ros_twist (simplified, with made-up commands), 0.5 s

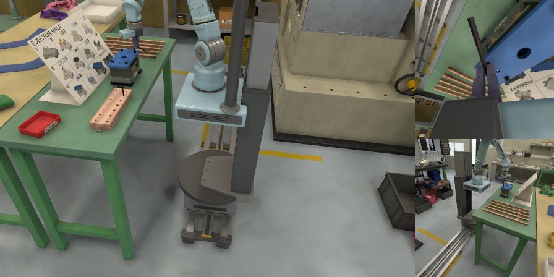R 440 -97 975, 1 -1 -100, 58 81 0, 5. Base. Camera -91 1323 1597, 8 -77 -63, -99 -14 4

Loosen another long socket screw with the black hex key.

twist: {linear: {x: -0.003, y: -0.005, z: 0.001}, angular: {x: 0.00, y: 0.00, z: 0.30}}
gripper: {position: 0.000}
cmd_vel: {linear: {x: 0.000, y: 0.000}, angular: {z: 0.000}}
